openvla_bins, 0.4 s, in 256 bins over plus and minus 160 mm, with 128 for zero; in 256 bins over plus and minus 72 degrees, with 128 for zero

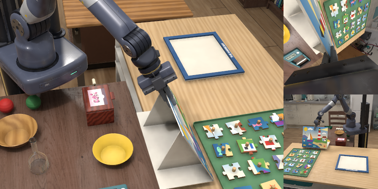R 92 24 1137, 48 77 42, 87 -46 -15, 3. Base. Camera 1011, 3 -75 -66

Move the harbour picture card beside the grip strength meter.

144 173 80 128 128 128 0 128 128 128
